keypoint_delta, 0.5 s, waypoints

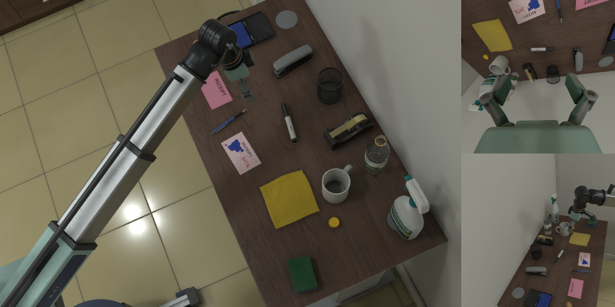R -127 1353 749, 22 98 -2, -21 6 98, 96. Camera 1668, -12 92 37, 99 13 0

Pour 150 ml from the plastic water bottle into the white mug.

R530521487571466507494512466
